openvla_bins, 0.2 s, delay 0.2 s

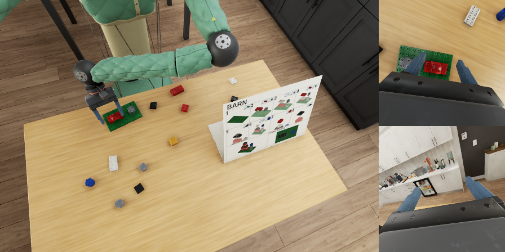R -397 -133 229, 52 82 -25, -85 50 -13, 110. L -335 -39 866, 22 78 59, -87 43 -25, 76. Camera 857, 6 -40 -91

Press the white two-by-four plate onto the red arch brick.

128 128 128 128 128 128 255 131 162 110 126 134 140 124
